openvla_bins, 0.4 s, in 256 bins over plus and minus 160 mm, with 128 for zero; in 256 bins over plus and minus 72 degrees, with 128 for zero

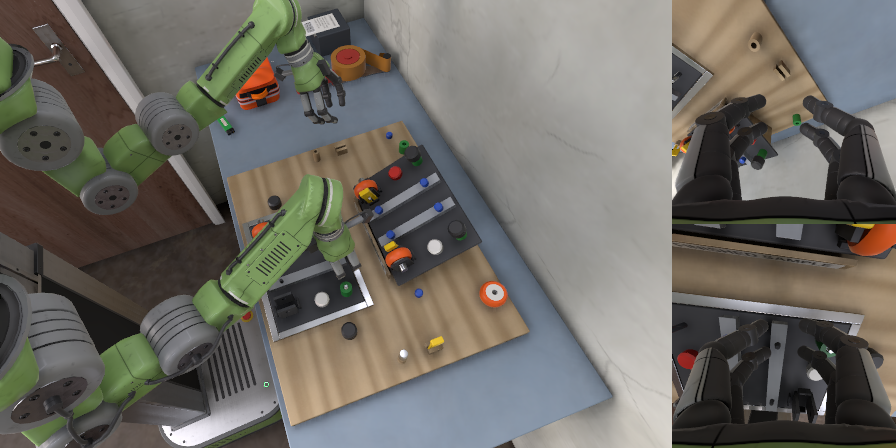R 9 75 862, 15 45 88, 46 76 -46, 34, tips 19 -25 147, 18 25 147, -18 24 147, -18 -24 147. L -12 -278 951, 41 53 74, 33 -84 43, 40, tips 18 28 146, 18 -28 147, -18 -28 147, -18 28 147. Base. Camera 856, -8 -49 -87

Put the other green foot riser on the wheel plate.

156 130 96 125 118 69 65 128 128 128 128 127 128 128 127 127 128 129 128 195 141 140 125 120 100 82 128 128 128 128 128 128 128 128 128 128 128 128 128 128 128
